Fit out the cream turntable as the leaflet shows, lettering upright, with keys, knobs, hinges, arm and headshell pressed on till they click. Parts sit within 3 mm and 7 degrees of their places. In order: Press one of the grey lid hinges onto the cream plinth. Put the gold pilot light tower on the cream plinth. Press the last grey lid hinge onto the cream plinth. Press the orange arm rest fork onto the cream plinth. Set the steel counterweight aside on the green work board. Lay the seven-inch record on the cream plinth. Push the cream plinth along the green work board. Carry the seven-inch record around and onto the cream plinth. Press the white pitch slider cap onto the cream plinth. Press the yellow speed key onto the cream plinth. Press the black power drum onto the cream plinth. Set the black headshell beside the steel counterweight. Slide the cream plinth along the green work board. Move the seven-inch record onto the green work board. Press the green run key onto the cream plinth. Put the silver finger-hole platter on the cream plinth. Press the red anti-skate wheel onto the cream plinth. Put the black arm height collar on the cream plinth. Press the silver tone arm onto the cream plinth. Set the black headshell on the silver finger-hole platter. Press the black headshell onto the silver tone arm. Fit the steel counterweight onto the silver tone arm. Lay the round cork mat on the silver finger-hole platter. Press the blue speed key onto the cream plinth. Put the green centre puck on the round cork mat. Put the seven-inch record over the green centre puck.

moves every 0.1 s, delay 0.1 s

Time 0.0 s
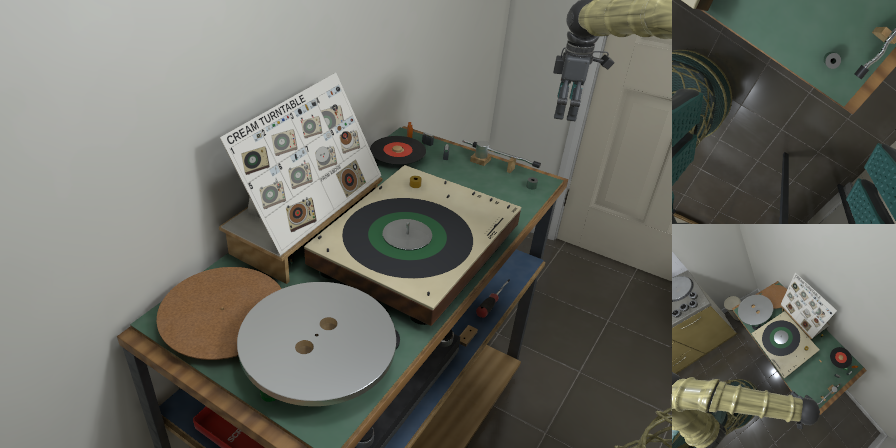C537 R647685612500600500534500594112e661593497

hold
R500498499
R500494499e500494500
R500488500e500488500
R500482500e500482501
R500478500e500480500
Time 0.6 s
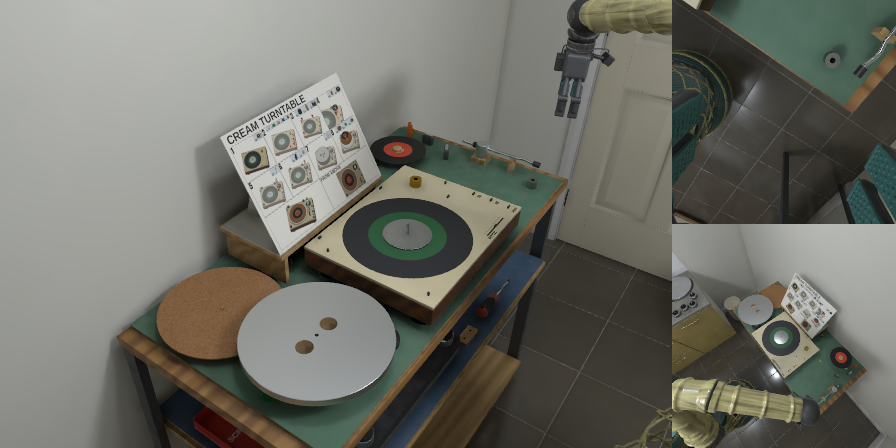C537 R647681612500600500534500594112e661589496

R500474500e501478499
R500475499e501478499
R500476499e501478499
R500478500e500479500
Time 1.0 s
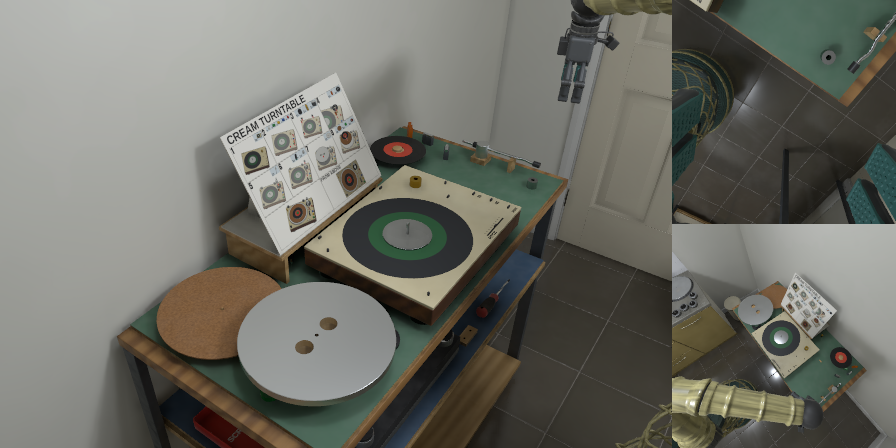C537 R647672612500600500534500594112e661581496

R500480500e500480500
R500480500e500480500
R500481499e500480500
R500480499e500480500
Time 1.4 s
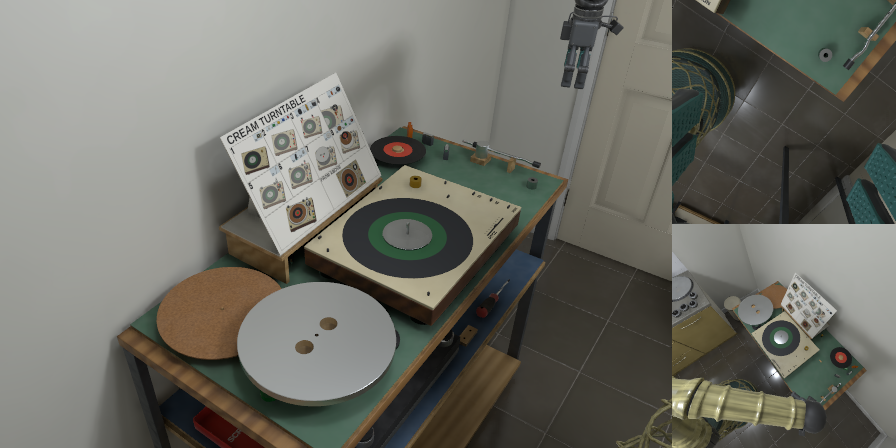C537 R647663612500600500534500594112e661572496

R500481500e500480500
R500480500e500480500
R500480500e500480500
R500479499e500480500
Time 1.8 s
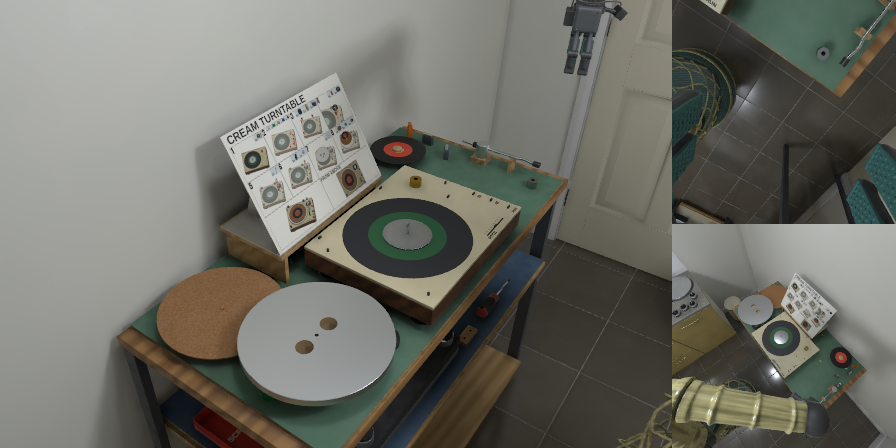C537 R647654612500600500534500594112e661564496

R500479499e500480500
R500480500e500480500
R500481500e499480500
R500481500e499480500
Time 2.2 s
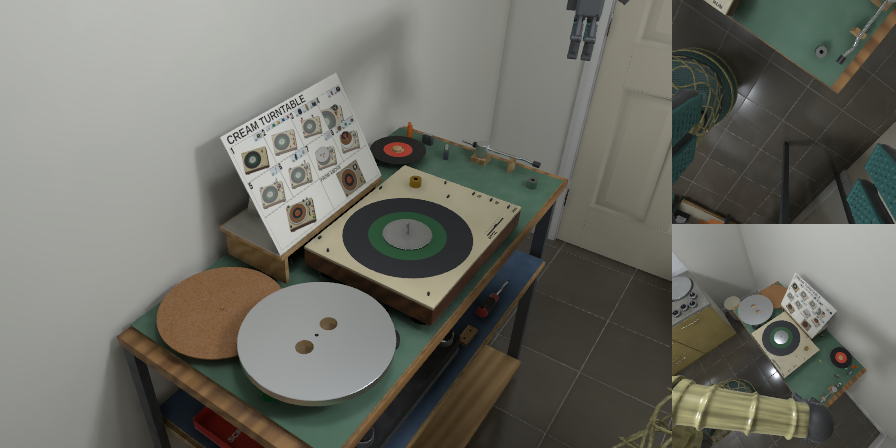C537 R647644612500600500534500594112e661553496

R500482499e499480500
R500486499e498481501
R500491499e499487501
R500497500
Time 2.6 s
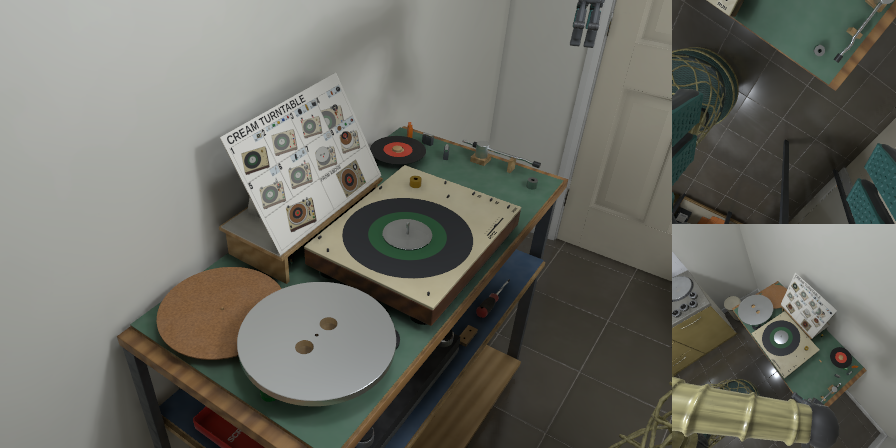C537 R647638612500600500534500594112e661546496

hold
hold
hold
hold
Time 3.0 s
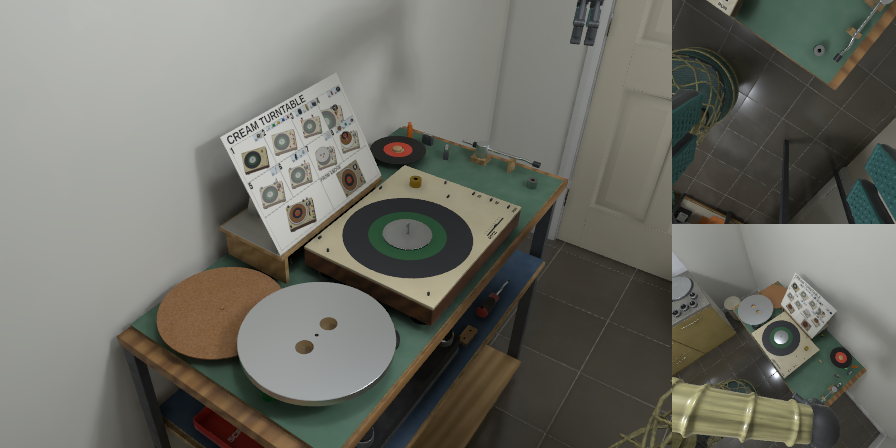C537 R647638612500600500534500594112e661545497

Re509496502
Re519491505
Re524488508
Re521490507
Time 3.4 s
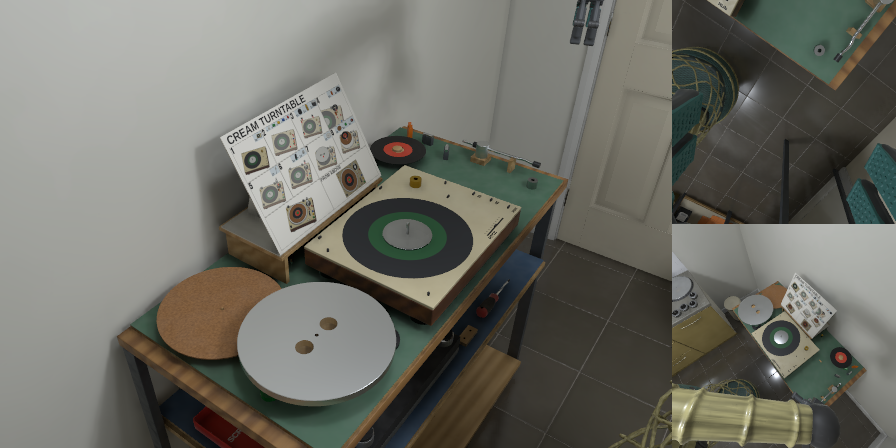C537 R647638612501600500534500594112e665544498

hold
hold
hold
hold
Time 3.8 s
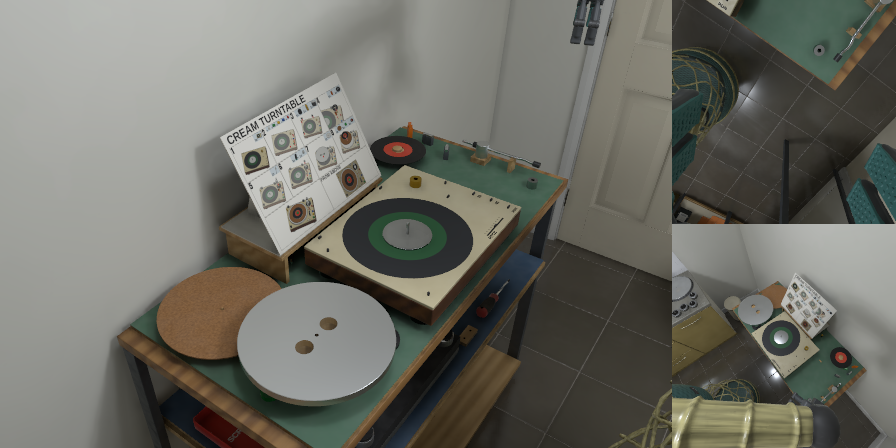C537 R647638612500600500534500594112e670541499

hold
B500500502
B500500510
B500500524
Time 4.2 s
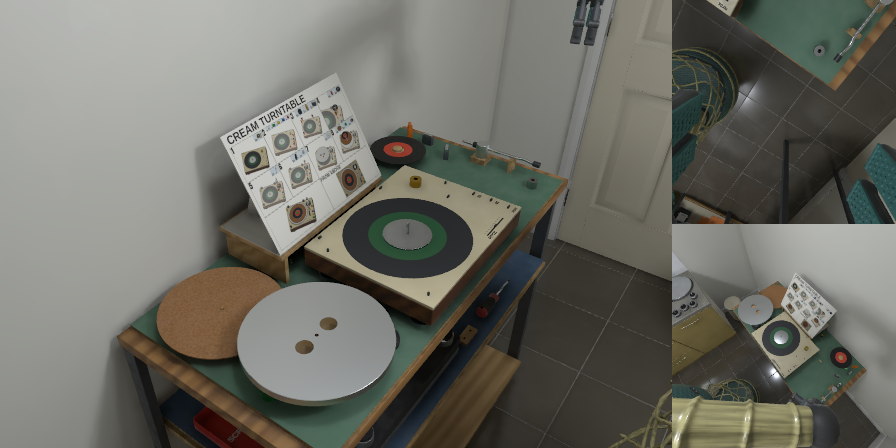C537 R646638612500600500534500594112e670541499

R498499498 B500500538
B500500550
B500500560
R499500499 B500500568
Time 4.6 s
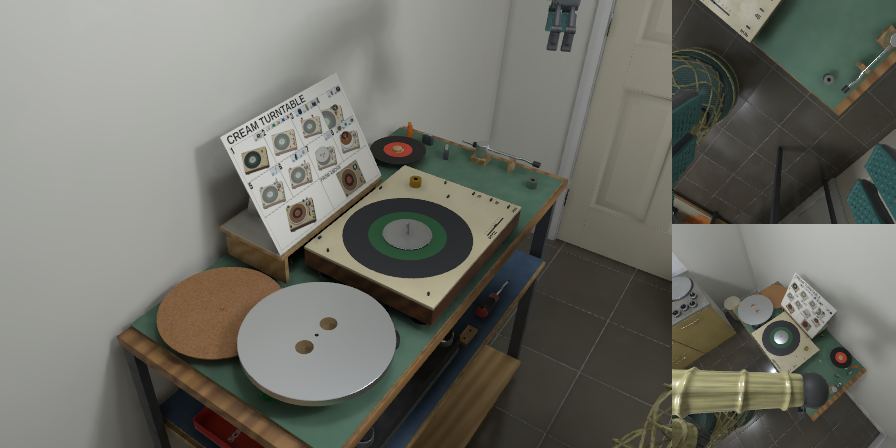C537 R626637601500600500522500598112e664541494

B500500572
B500500574
R500499499 B500500574
B500500570
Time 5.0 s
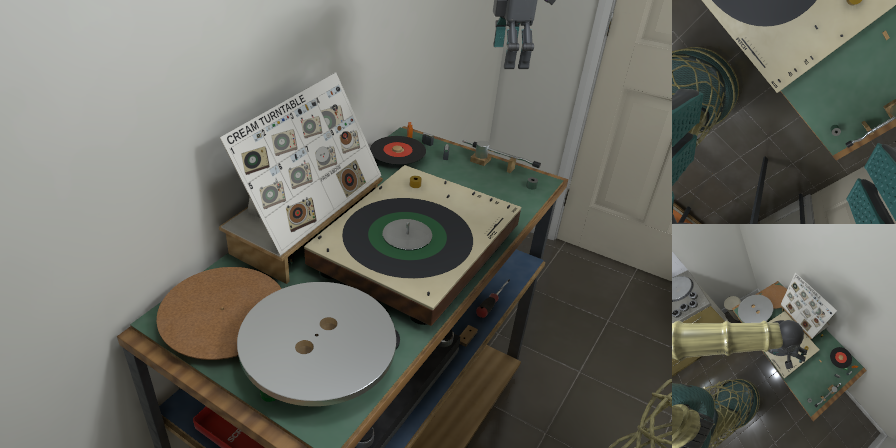C537 R589638573500600500497500600112e652541477

B500500563
B500500554
B500500544
R502500501 B500500531
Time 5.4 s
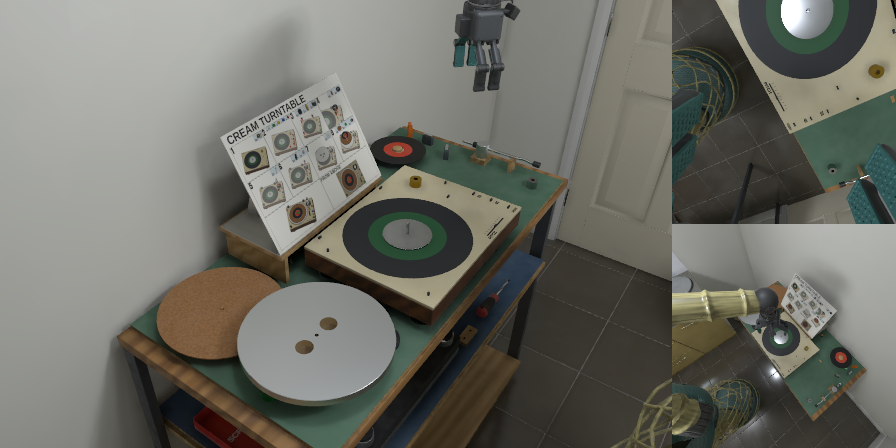C537 R571637552500600501482499598112e648541467

B500500516
R502499502 B503500505
B513500500
B527500499
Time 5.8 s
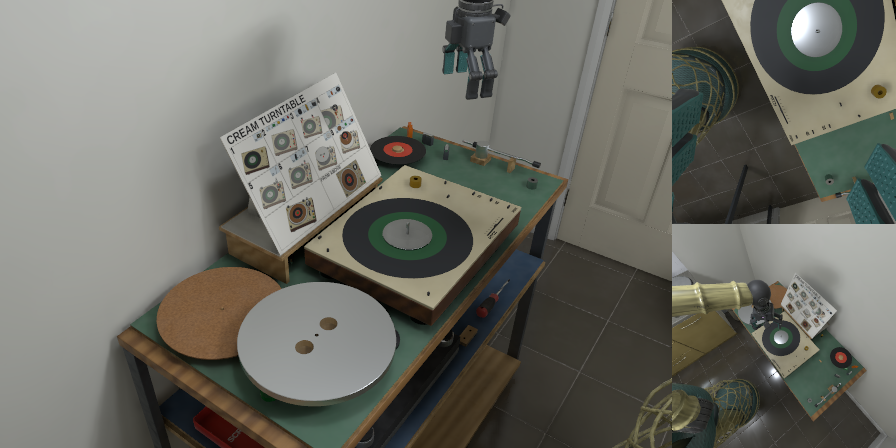C537 R566637545500600501478499597112e646541463

R495502498 B540500499
B550500500
B557500500
B559500500
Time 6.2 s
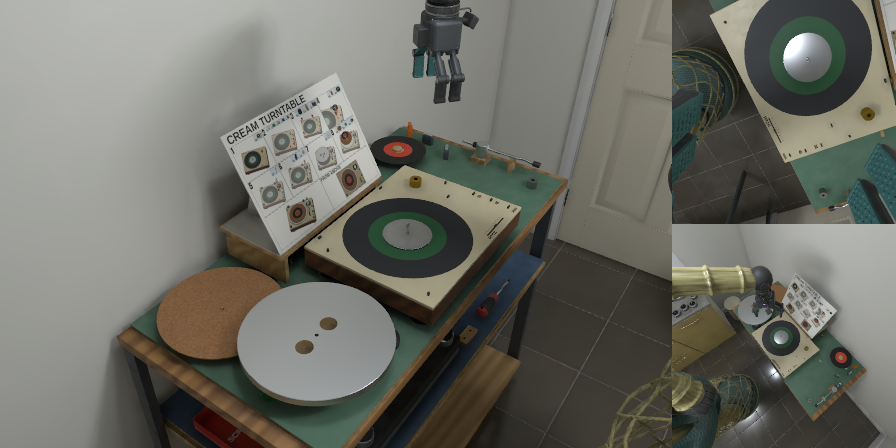C537 R548638541500600500478500597112e631541460

B557500500
B552500501
B545500501
B532500500
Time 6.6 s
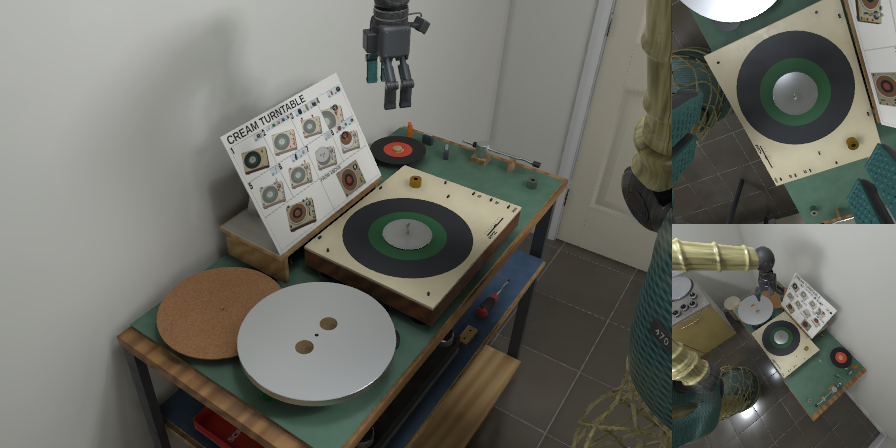C537 R524638536500600500478500597112e607541455

B518500500
B506500498
B502500491
B503500479
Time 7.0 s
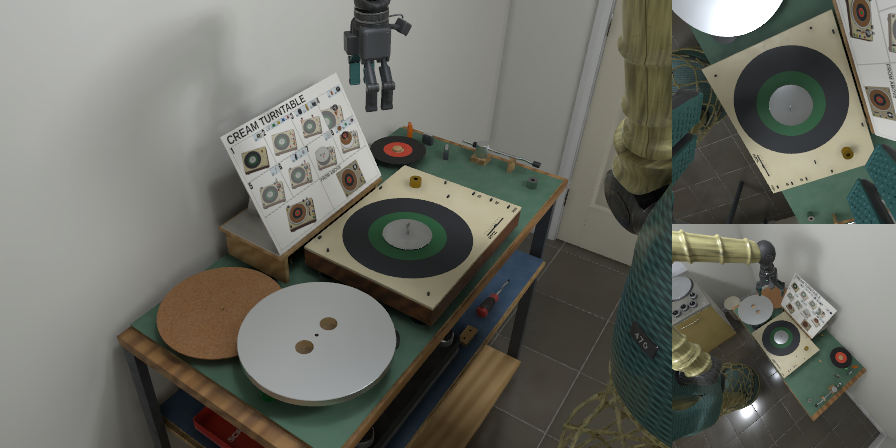C537 R519637535500600500478500598112e598541453

R499501500 B506500468
R499502501 B508500458
R501500502 B509500449
B511499440
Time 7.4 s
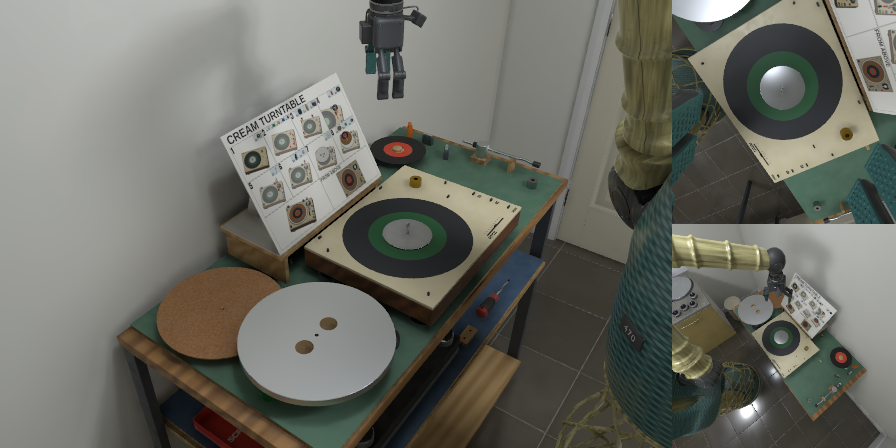C537 R527638550500600501488500599112e598541458

B513499433
B514499429
R499501500 B514499425
B515499422
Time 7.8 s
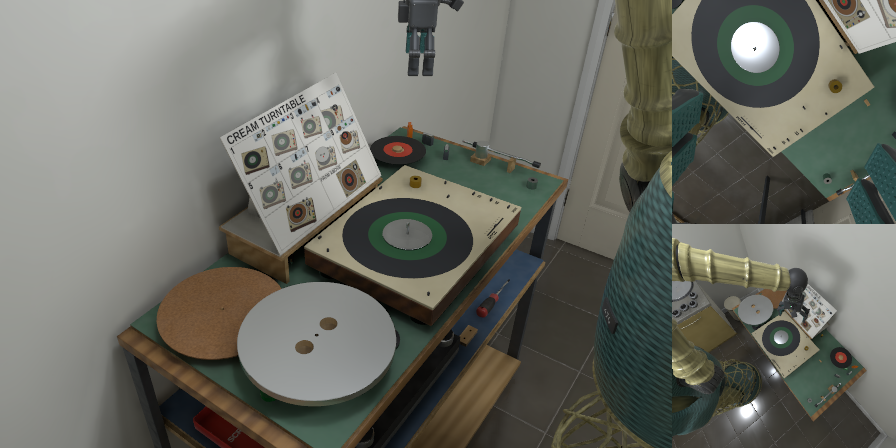C537 R549638576500600500509500600112e600541472

B515499421
R501499500 B515499421
B515499424
B514499428
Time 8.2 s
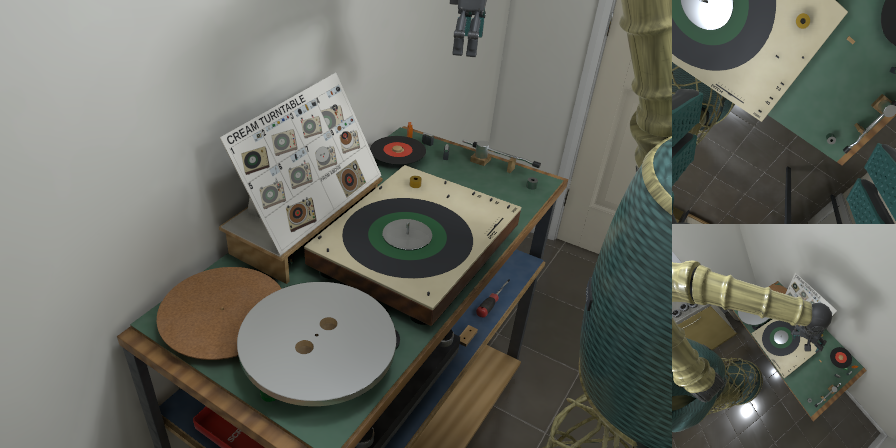C537 R581637600500600500532500595112e605541487

B513499433
R500499498 B512499439
B510499447
B508499456
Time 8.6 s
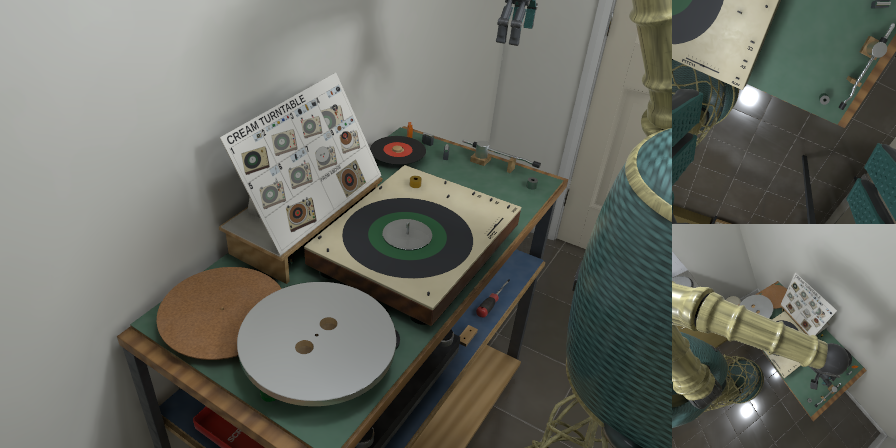C537 R610637614500600500550500587112e612541498

R499500499 B507499466
B505500477
R498500499 B502500488
R497499499
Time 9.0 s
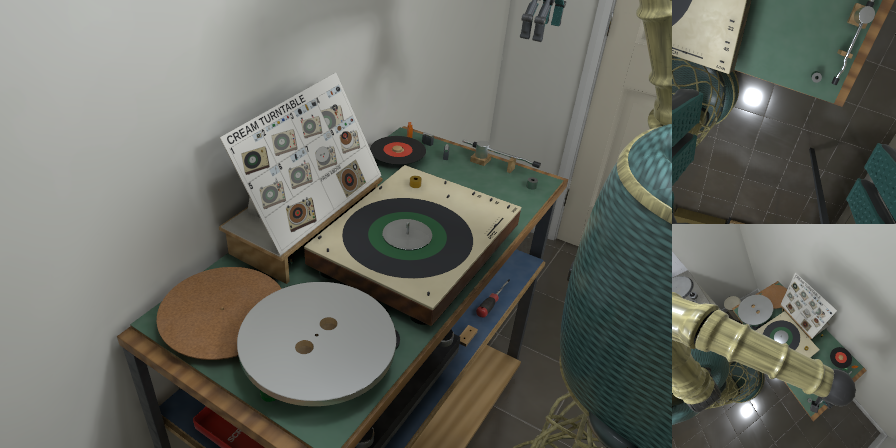C537 R624638619500600500558500582112e616541504

hold
hold
hold
B500500501
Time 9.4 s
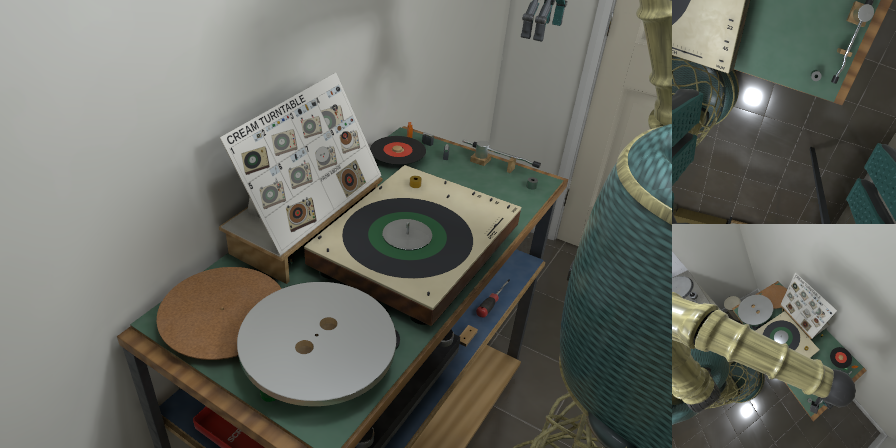C537 R624637618500600500558500581112e617541504

B501500511
B501500528
R497500499 B502500544
R496500499 B503500550
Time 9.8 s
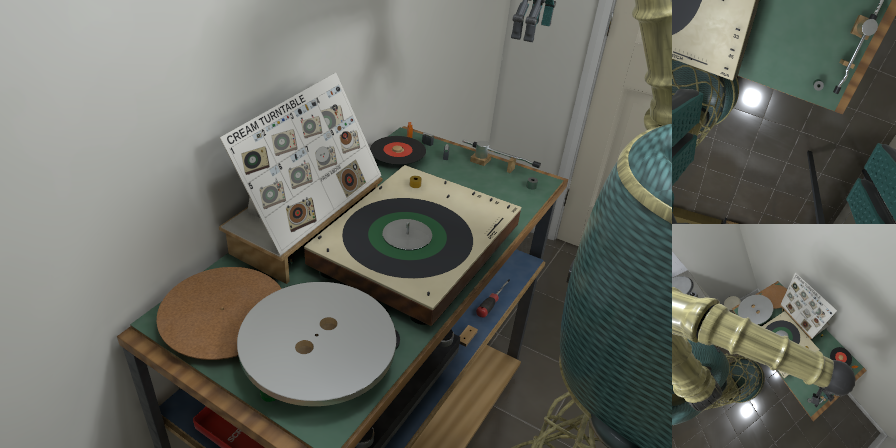C537 R615637617500600500553500585112e614541503

R497499499 B503500545
B501500531
R503499500
R505499500
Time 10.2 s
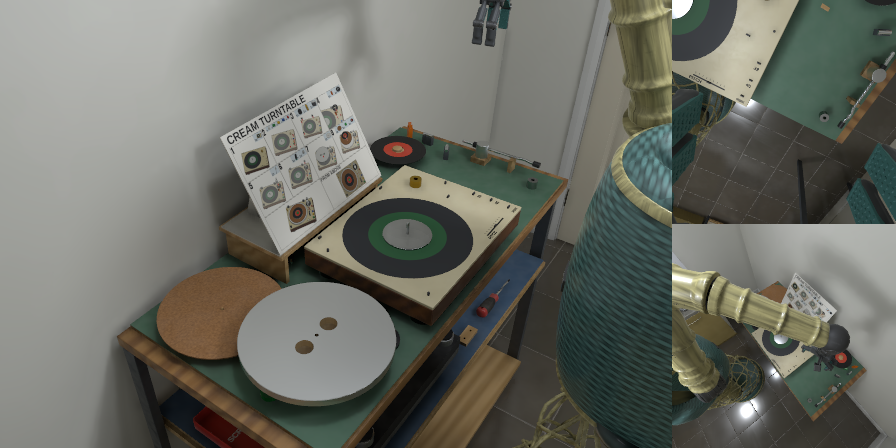C537 R592637612501600500543499590112e604541498

hold
hold
hold
hold
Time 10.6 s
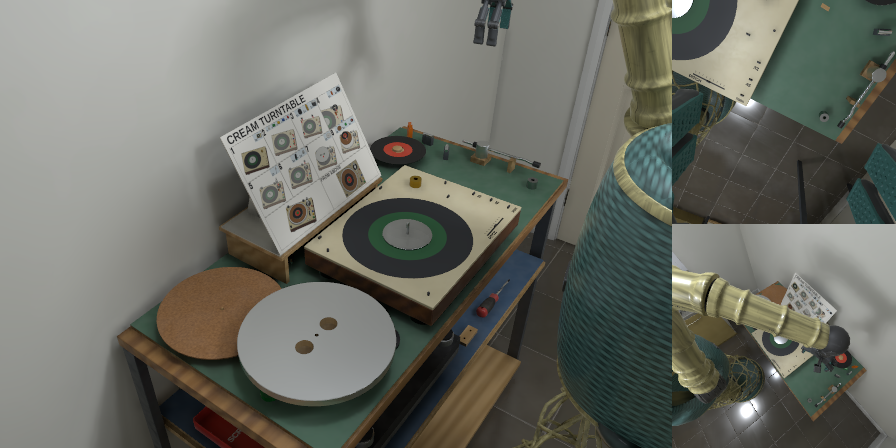C537 R593637612500600500544500590112e605541498

hold
hold
hold
hold
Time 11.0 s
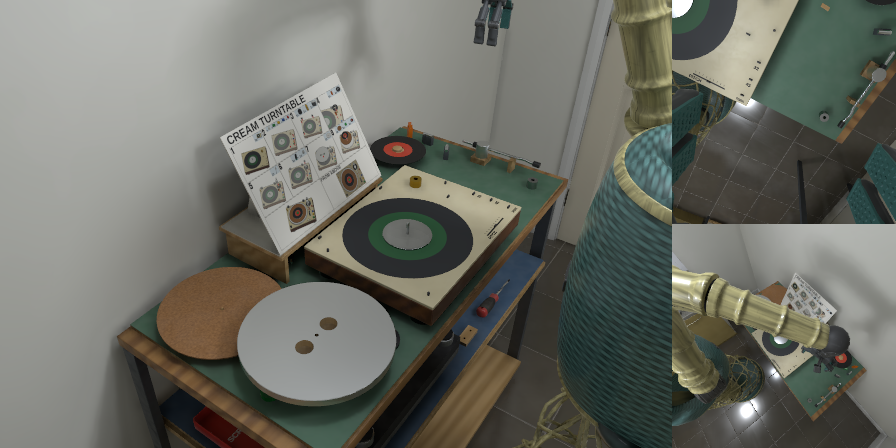C537 R593637612500600500544500590112e605541498

B500500498
B500500486
B500500468
R503500501 B500500452
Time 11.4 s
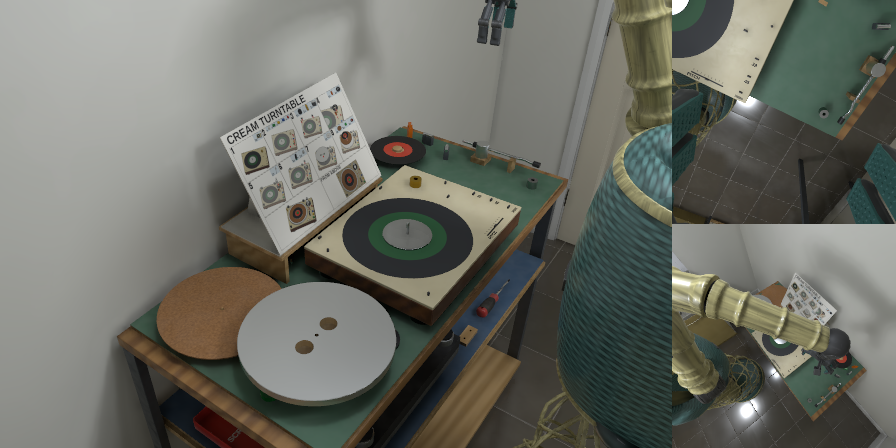C537 R598637614501600500546499589112e606541499

B500500446
B500500450
B500500463
R497499498 B499500482
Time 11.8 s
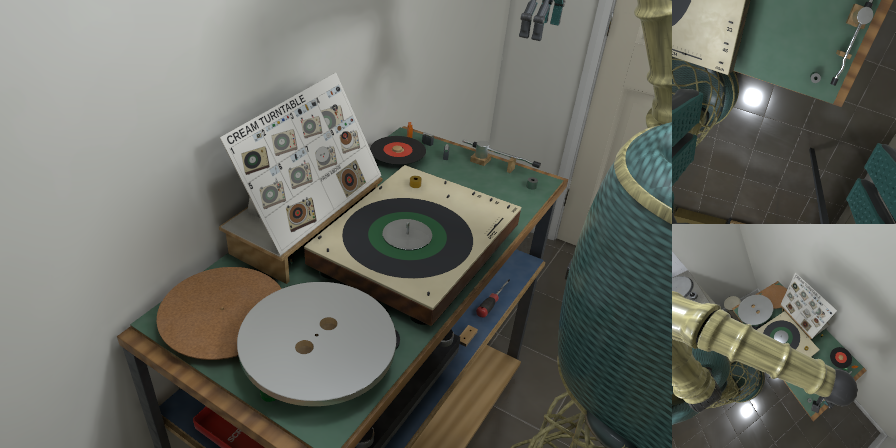C537 R626637619500600500559500581112e616541505

hold
R497499499
hold
R500500500
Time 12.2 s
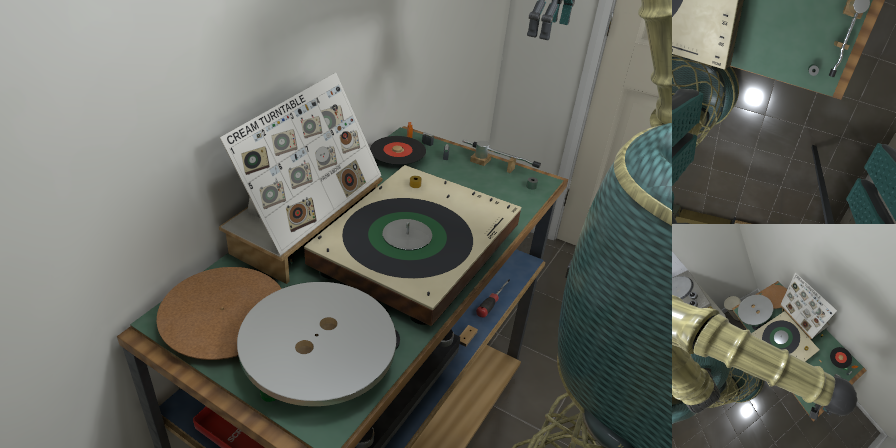C537 R628637619500600500560500580112e618541505

hold
hold
hold
R494504508500495500500
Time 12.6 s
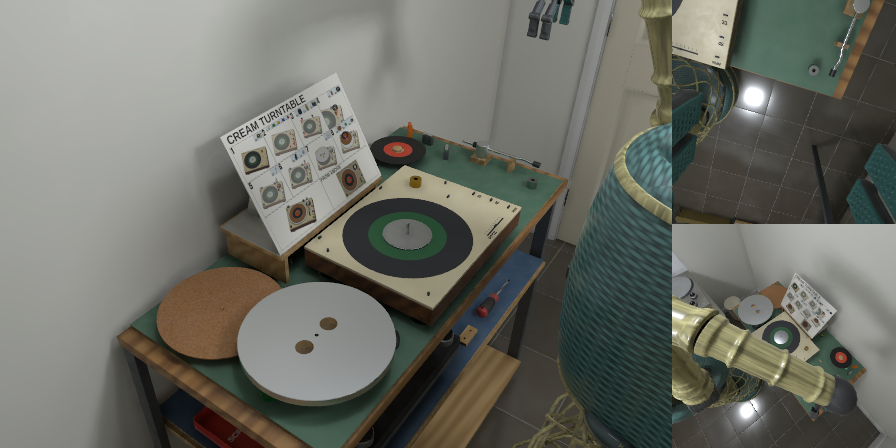C537 R629637619500600500560500580112e618541505

R488510519500490500500
R481517532500484500500
R476522541500479500500e505507544
R473524545500476500500e505510549
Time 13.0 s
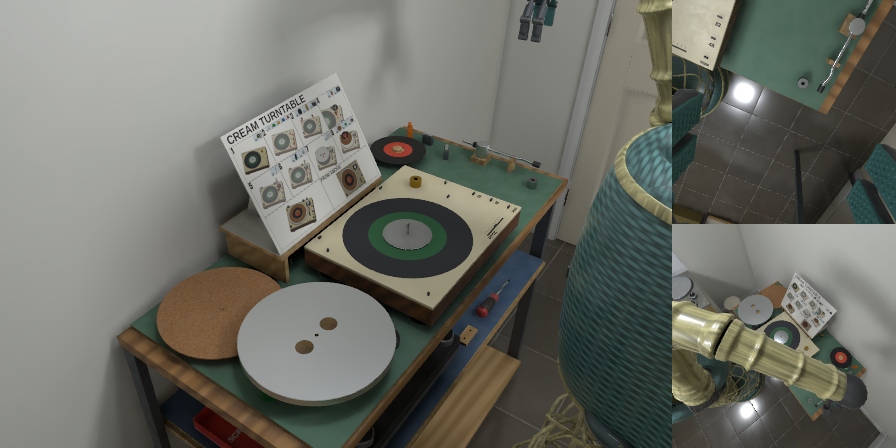C537 R621644632501600500540500591112e620542519

R471524545500475501460e506513551
R470524546501475501460
R471524547501475501460
R471524547501475501460
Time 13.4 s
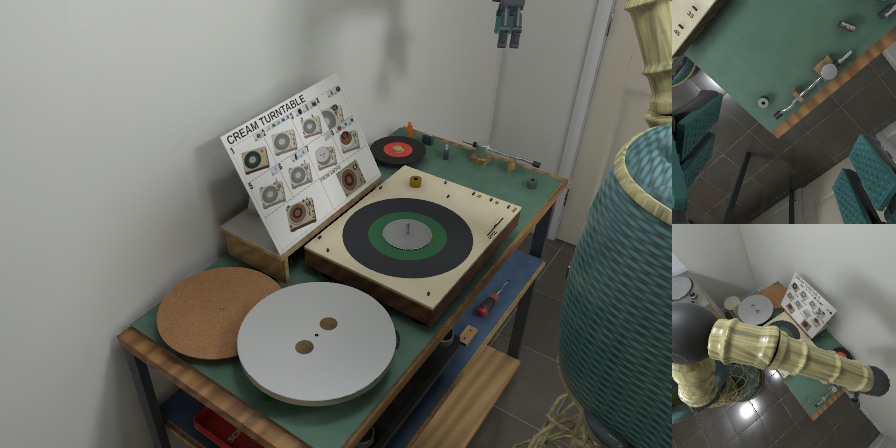C537 R610653649501600499509501600081e622547536

R471524547501475501480e501525550
R471524546501475501500
R470525546501475501500
R470525547501475501500
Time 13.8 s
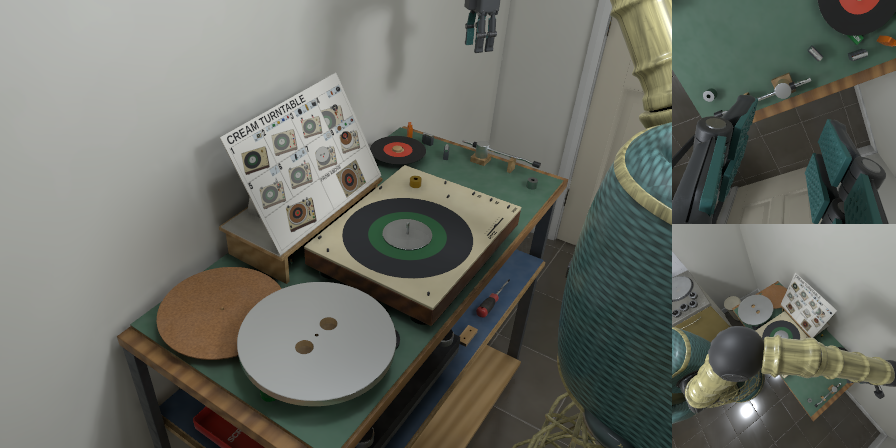C537 R598664670500600499472501596050e623558558

R471525547501475501500e496541546
R471525547501474501500e494545544
R471525545501475501500
R476528537501479501500
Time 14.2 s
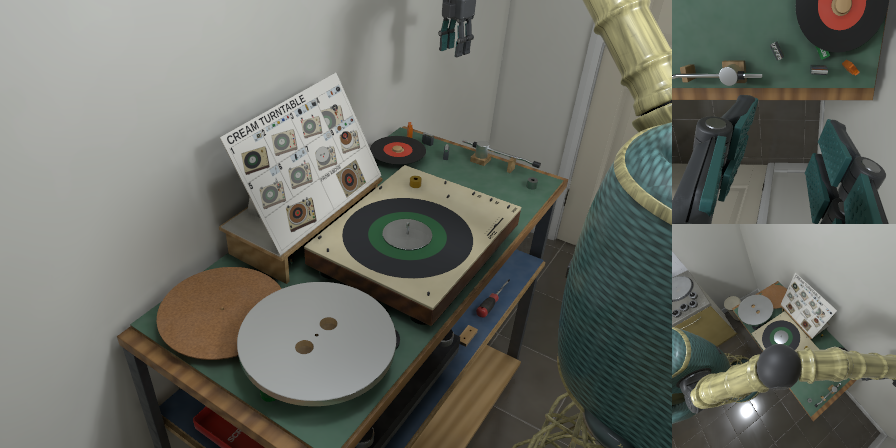C537 R586675690501600499438501579050e622576579

R483532528501483501500
R489533516501490501500
R493533507
R496534501
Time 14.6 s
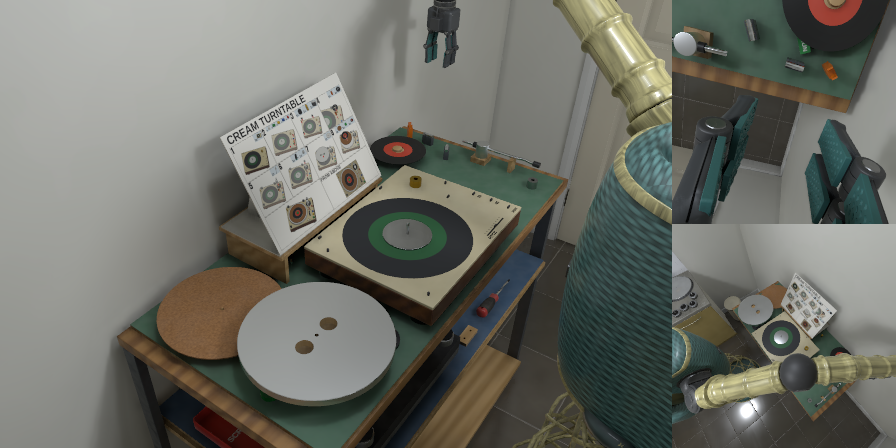C537 R579691701500600499424501564050e619596594

R499534500
R501535499e494513505
R500535499
R499535499
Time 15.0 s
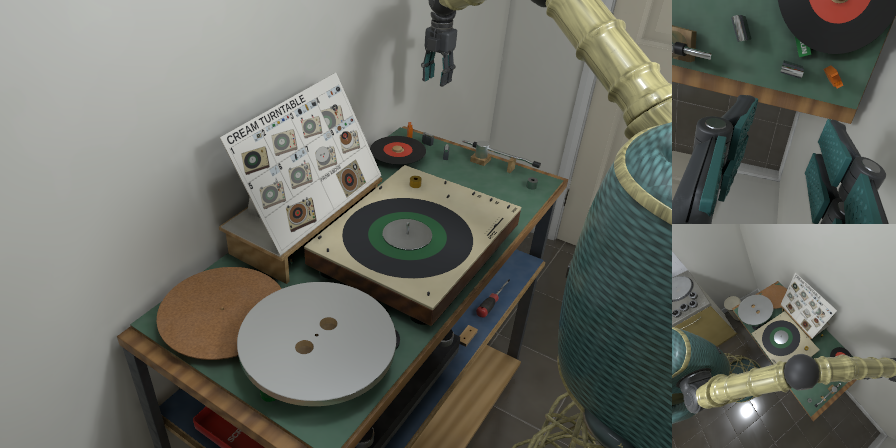C537 R579706701500600499424500564050e617603596

R499534499
R500534499
R500534499
R500535499
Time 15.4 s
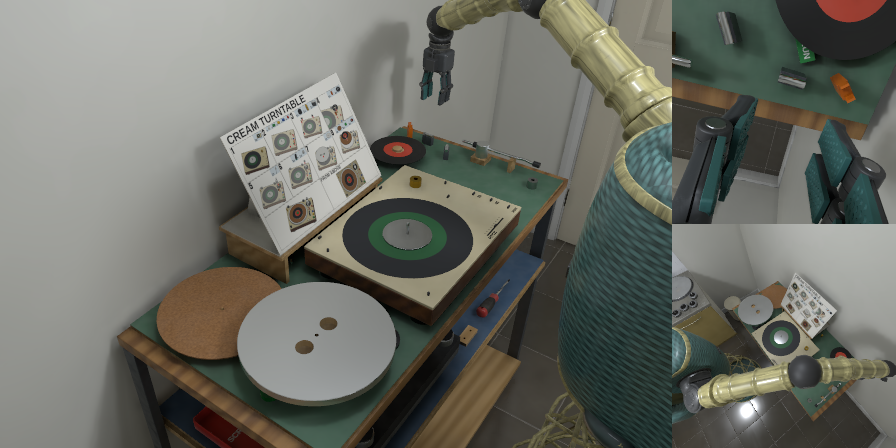C537 R579720701500600499424500565050e616608599

R500535499e494520505
R500535499
R499533499
R499527500
